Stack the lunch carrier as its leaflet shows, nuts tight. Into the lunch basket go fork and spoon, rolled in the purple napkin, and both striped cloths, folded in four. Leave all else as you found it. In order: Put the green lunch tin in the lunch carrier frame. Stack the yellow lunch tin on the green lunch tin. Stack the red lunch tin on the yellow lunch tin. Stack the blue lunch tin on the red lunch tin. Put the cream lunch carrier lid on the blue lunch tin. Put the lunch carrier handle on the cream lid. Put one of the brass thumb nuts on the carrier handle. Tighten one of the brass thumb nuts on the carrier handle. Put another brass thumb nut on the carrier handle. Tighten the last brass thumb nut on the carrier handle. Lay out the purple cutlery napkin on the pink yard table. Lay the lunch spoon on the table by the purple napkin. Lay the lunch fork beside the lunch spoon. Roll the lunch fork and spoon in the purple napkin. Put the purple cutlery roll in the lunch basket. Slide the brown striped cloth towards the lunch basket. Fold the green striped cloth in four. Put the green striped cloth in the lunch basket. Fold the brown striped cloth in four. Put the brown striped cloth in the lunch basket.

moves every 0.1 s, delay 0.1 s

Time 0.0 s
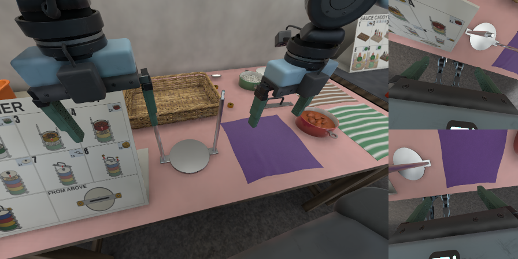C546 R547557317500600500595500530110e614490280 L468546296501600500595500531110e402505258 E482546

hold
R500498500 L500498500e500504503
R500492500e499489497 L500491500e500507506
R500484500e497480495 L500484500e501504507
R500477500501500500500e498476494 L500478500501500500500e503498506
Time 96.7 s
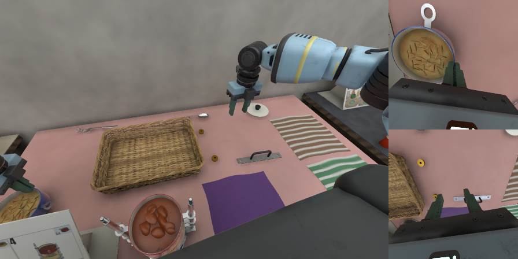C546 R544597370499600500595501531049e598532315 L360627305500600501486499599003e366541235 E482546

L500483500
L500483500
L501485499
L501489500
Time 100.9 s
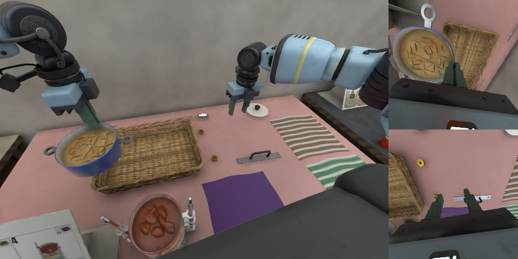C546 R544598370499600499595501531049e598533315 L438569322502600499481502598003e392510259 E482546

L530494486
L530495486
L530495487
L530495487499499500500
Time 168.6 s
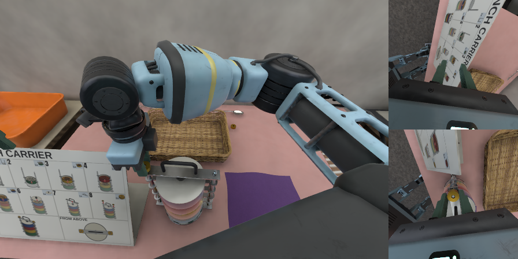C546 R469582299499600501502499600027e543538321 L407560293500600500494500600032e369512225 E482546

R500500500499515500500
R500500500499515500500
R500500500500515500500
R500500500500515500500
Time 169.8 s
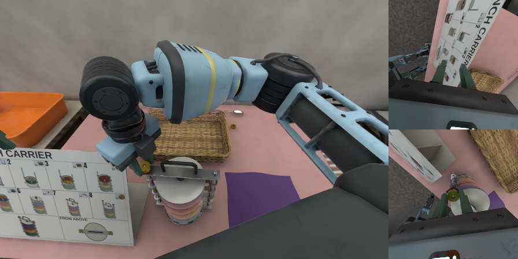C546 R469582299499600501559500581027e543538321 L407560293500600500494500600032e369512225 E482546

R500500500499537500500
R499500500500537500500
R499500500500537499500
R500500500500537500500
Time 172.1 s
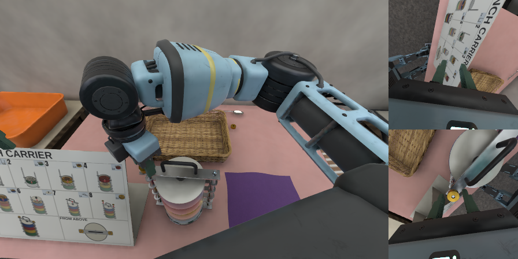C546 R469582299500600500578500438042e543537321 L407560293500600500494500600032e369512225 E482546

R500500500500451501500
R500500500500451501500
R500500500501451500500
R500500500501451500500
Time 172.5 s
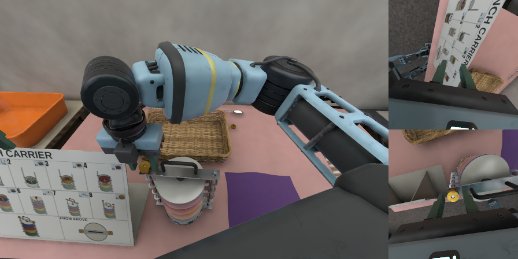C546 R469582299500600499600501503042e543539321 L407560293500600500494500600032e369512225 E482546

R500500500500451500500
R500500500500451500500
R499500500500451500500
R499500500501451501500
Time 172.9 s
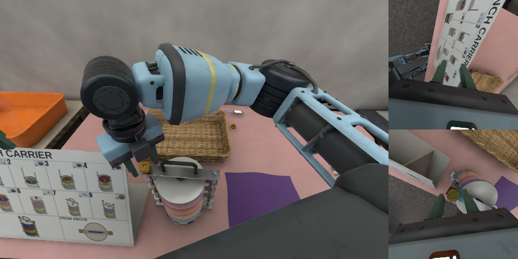C546 R469582299500600500571500570042e542541321 L407560293500600500494500600032e369512225 E482546

R500500500501451501500
R501500500500450500500
R500500500500450500500
R499500500500451500500
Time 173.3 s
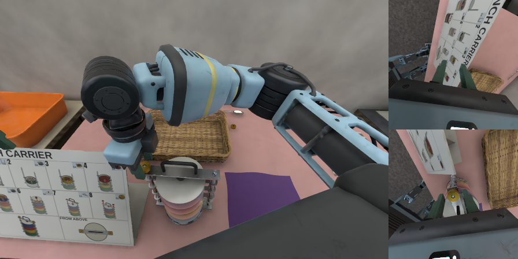C546 R469582299499600500504500600042e542543321 L407560293500600500494500600032e369512225 E482546

R500500500501451500500
R500500500501451500500
R500500500500466500500
R500500500500486500500
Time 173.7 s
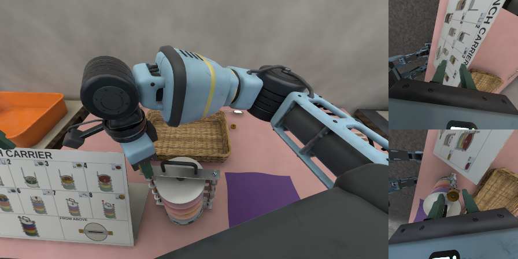C546 R469582299500600500435500576042e542544321 L407560293500600500494500600032e369512225 E482546

R501500500
hold
hold
R500500500500500500497
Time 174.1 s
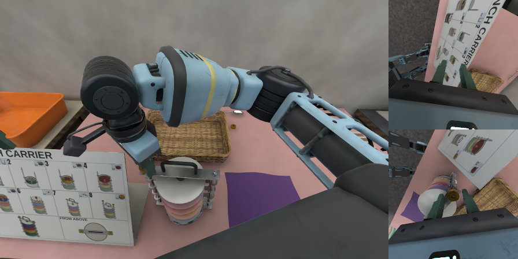C546 R469582299500600500426500567042e542544321 L407560293500600500494500600032e369512225 E482546

hold
R500500500500500500497
hold
R500500500500500500497
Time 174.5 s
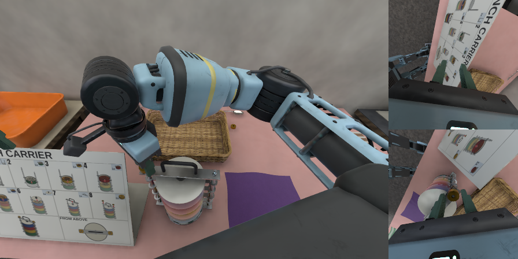C546 R469582299500600500426500567037e542544321 L407560293500600500494500600032e369512225 E482546

hold
R500500500500500500497
hold
R500500500500500500497
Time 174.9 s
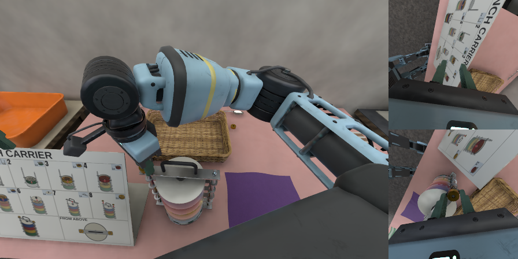C546 R469582299500600500426500567031e542544321 L407560293500600500494500600032e369512225 E482546

hold
R500500500500500500497
hold
R500500499500500500497
hold
hold
R500500500
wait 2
R500500500500505500500
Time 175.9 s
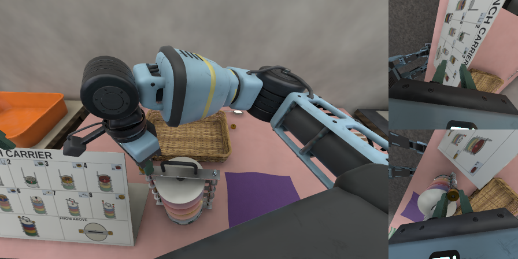C546 R469582299500600500426500567027e542544321 L407560293500600500494500600032e369512225 E482546

R500500500500520500500
R500500500500534500500
R500500500500539500500
R500500500500539500500
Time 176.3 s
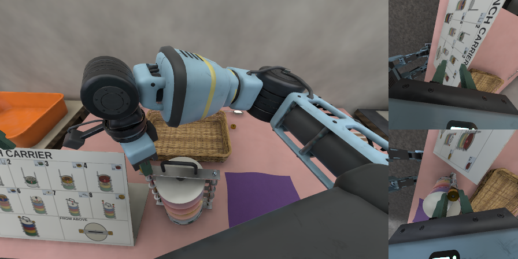C546 R469582299500600500447500585027e542544321 L407560293500600500494500600032e369512225 E482546

R500500500499539500500
R500500500499539500500
R500500500500540500500
R500500500500540500500
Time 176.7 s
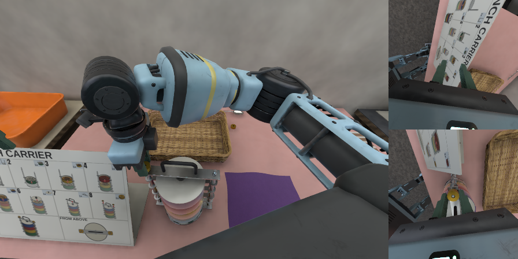C546 R469582299499600500504500600027e542545321 L407560293500600500494500600032e369512225 E482546

R500500500500539500500
R500500500499539500500
R500500500499539500500
R500500500500539500500
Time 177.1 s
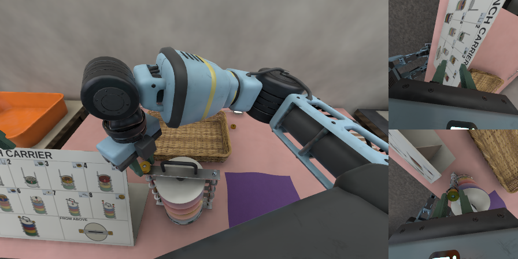C546 R469582299499600500560500580027e542545321 L407560293500600500494500600032e369512225 E482546

R500500500500540499500
R500500500499540500500
R500500500499539500500
R500500500500539500500
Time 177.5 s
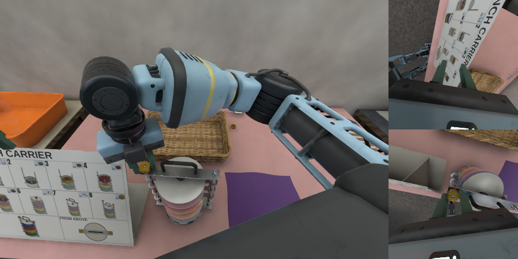C546 R469582299500600500595500532027e541546321 L407560293500600500494500600032e369512225 E482546

R500500500500539500500
R500500500500539500500
R500500500500540499500
R500500500499540499500
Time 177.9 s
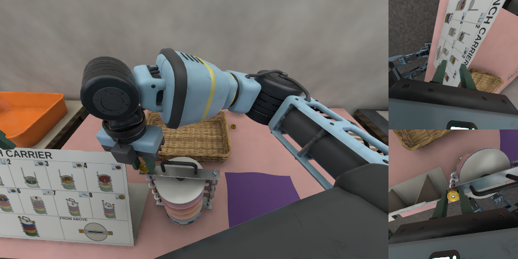C546 R469583299499600500597501474027e541546321 L407560293500600500494500600032e369512225 E482546

R500500500499534500500
R500500500500519500500
hold
R500500500500501500500
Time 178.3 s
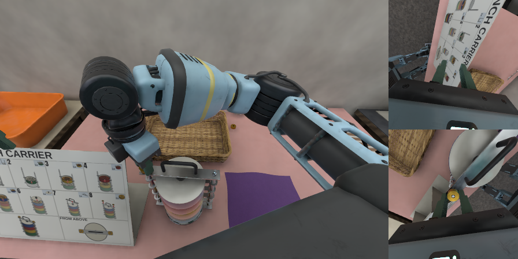C546 R469583299500600500574500433027e541547321 L407560293500600500494500600032e369512225 E482546

hold
hold
R500500500500500500515
hold
hold
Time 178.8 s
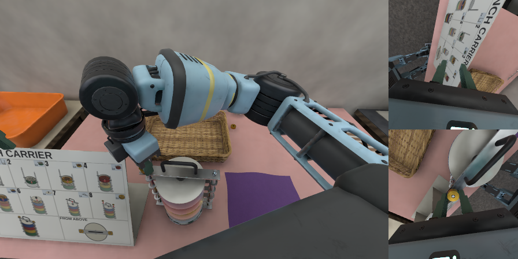C546 R469583299500600500574500432032e541547321 L407560293500600500494500600032e369512225 E482546

hold
hold
hold
R500500500500494500500
R500500500500475500500
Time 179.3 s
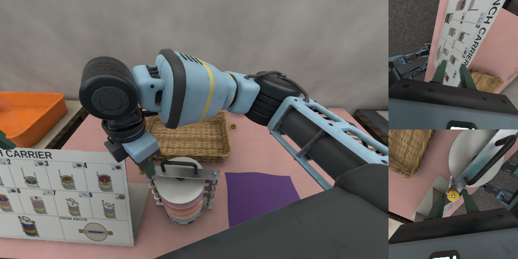C546 R469583299500600500574500433042e541547321 L407560293500600500494500600032e369512225 E482546

R500500500500458500500
R500500500500452500500
R500500501500451501500
R500500501501451501500
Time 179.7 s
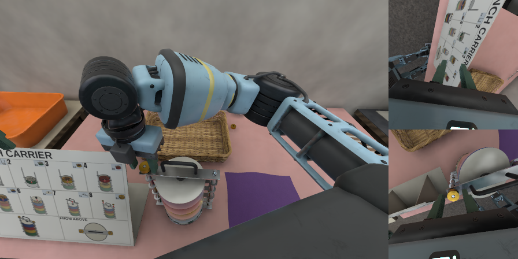C546 R469583299500600500599500488042e541547321 L407560293500600500494500600032e369512225 E482546

R500500500501451500500
R500500500500451500500
R500500500500451500500
R501500500501451500500
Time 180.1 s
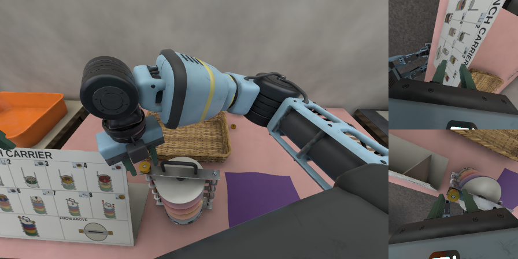C546 R469582299500600500581501559042e541548321 L407560293500600500494500600032e369512225 E482546

R500500500501451500500
R500500500500451500500
R500500500500451500500
R500500500500451500500
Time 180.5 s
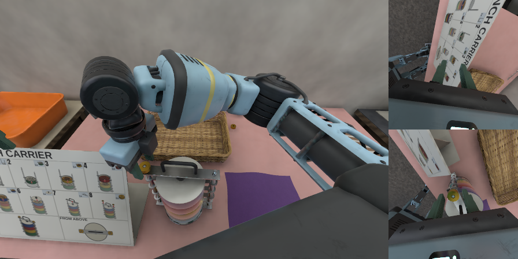C546 R469582299500600500519500598042e541548321 L407560293500600500494500600032e369512225 E482546

R500500500500451500500
R500500500501451501500
R500500500501451501500
R501500500500460500500
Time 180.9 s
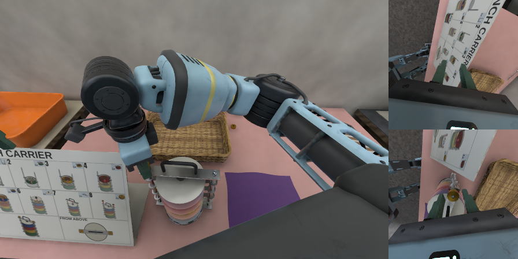C546 R469582299499600500448500585042e541548321 L407560293500600500494500600032e369512225 E482546

R500500500500480500500
R500500500500494500500
R500500500
hold
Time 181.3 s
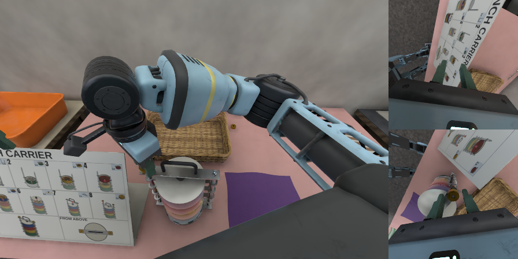C546 R469583299499600499426500567042e541548321 L407560293500600500494500600032e369512225 E482546

hold
R500500500500501500497
hold
R500500500500500500497
hold
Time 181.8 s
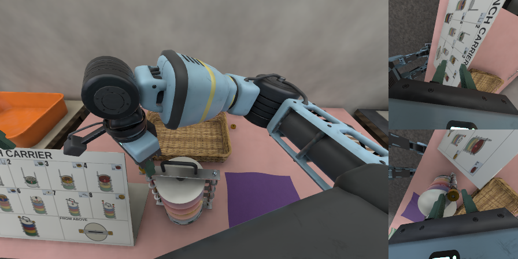C546 R469583299499600499427500568039e541548321 L407560293500600500494500600032e369512225 E482546

R500500500500500500497
hold
R500500500500500500497
hold
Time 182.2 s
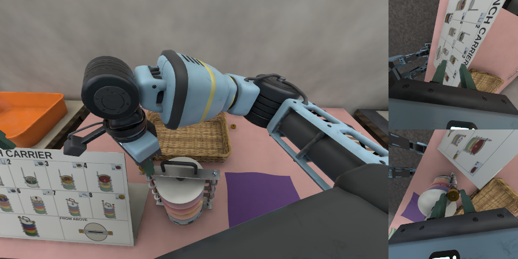C546 R469583299499600499426500568033e541548321 L407560293500600500494500600032e369512225 E482546

R500500500500500500497
hold
R500500500500500500497
hold
R500500500500500500497
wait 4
R500500500500508500500
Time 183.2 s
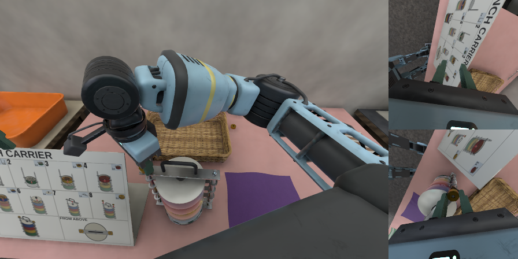C546 R469583299499600499426500568027e541548321 L407560293500600500494500600032e369512225 E482546

R500500500500523500500
R500500500500535500500
R500500500500539500500
R500500500500539500500
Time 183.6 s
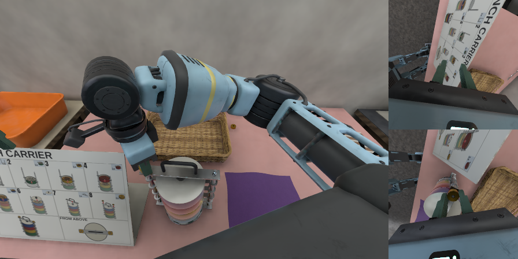C546 R469583299499600500451500587027e541549321 L407560293500600500494500600032e369512225 E482546

R500500500499539500500
R500500500499539500500
R500500500500539499500
R500500500500539499500
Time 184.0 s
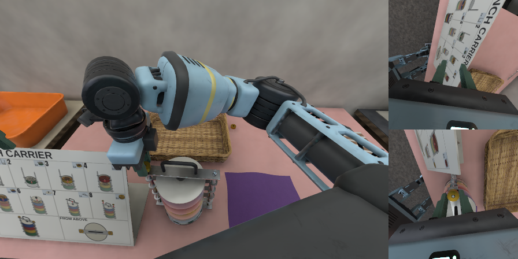C546 R469583299499600500508500600027e541550321 L407560293500600500494500600032e369512225 E482546

R500500500500540500500
R500500500500540500500
R500500500499539500500
R500500500499539500500
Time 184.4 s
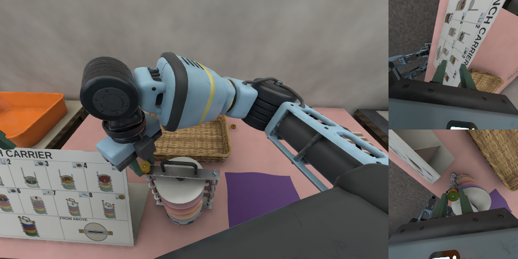C546 R469583299500600500563500578027e540550320 L407560293500600500494500600032e369512225 E482546

R500500500500539500500
R500500500500539500500
R499500500500540500500
R499500500499540500500
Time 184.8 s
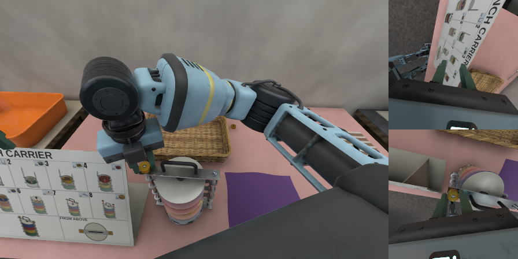C546 R469583299500600500595500530027e540552320 L407560293500600500494500600032e369512225 E482546

R500500500499539500500
R500500500500539500500
R500500500500539500500
R500500500500539500500
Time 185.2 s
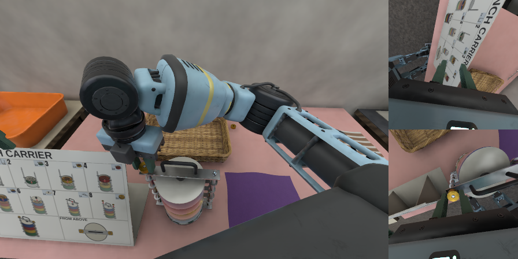C546 R469583299500600500596500470027e539553320 L407560293500600500494500600032e369512225 E482546

R500500500500532500500
R500500500500517500500
hold
hold
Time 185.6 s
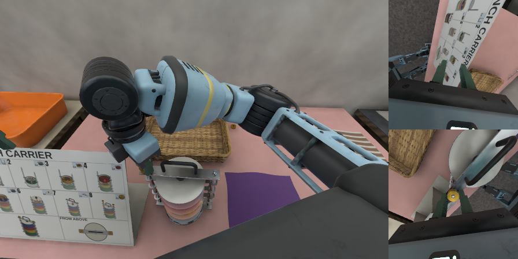C546 R469583299500600500573500432027e539554319 L407560293500600500494500600032e369512225 E482546

R500500500500500500515
hold
hold
hold
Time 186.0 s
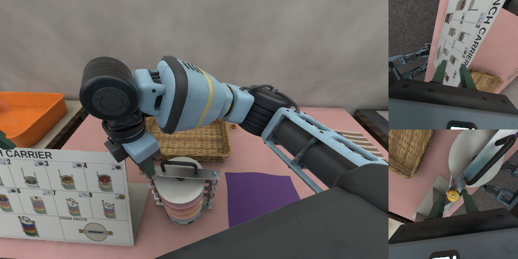C546 R469583299500600500573500432042e539554319 L407560293500600500494500600032e369512225 E482546

hold
R500500500500491500500
R500500500500471500500
R500500500500456500500
R500500501500452500500
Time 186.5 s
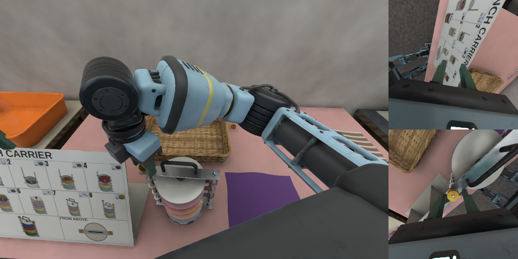C546 R469583299500600500585500448042e539554320 L407560293500600500494500600032e369512225 E482546

R500500501501451501500
R500500500501451501500
R500500500500451500500
R500500500500451500500
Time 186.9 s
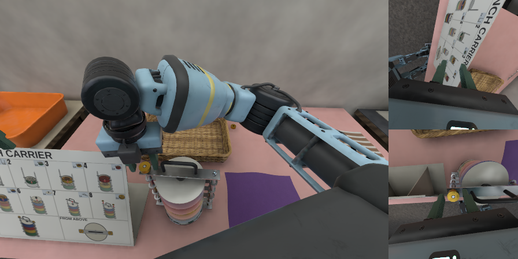C546 R469583299499600500598501519042e540553320 L407560293500600500494500600032e369512225 E482546

R500500500501451500500
R500500500501450500500
R500500500500450500500
R500500500500451500500
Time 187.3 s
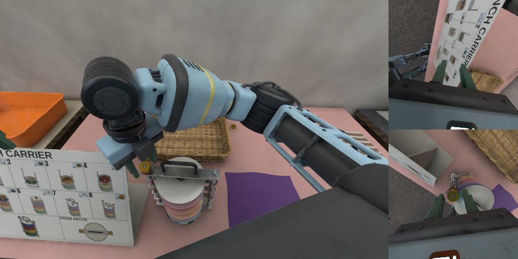C546 R469583299499600500559500581042e540552320 L407560293500600500494500600032e369512225 E482546

R500500500500451500500
R500500499500451500500
R500500499501451500500
R500500500501451501500
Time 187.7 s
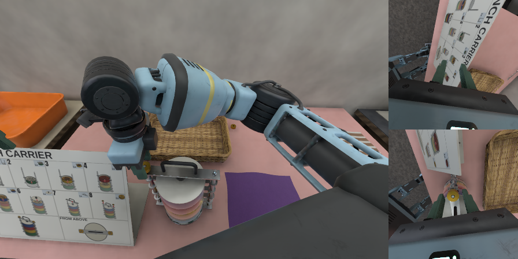C546 R469583299500600499488501599042e540552320 L407560293500600500494500600032e369512225 E482546

R500500500500451501500
R500500500500464500500
R500500500500484500500
R499500500500496500500
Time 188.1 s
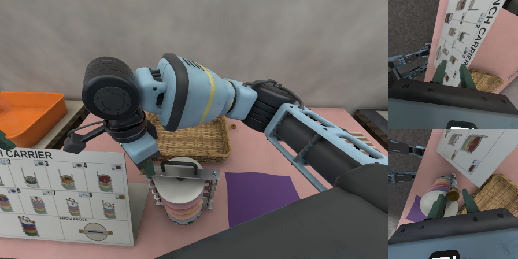C546 R469583299499600499429500571042e540551320 L407560293500600500494500600032e369512225 E482546

hold
hold
R500500500500501500497
hold
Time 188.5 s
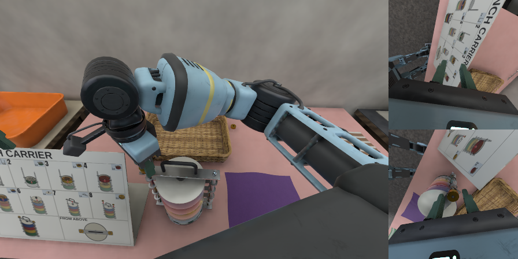C546 R469583299499600499427500568042e540551320 L407560293500600500494500600032e369512225 E482546

R500500500500500500497
hold
R500500500500500500497
hold
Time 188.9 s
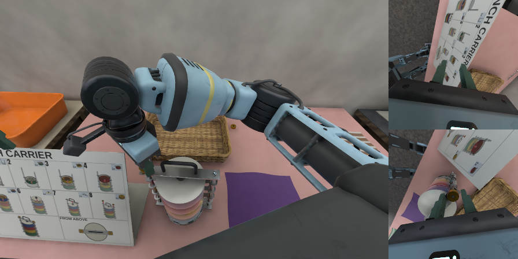C546 R469583299499600499427500568036e540551320 L407560293500600500494500600032e369512225 E482546

R500500500500500500497
hold
R500500500500500500497
hold
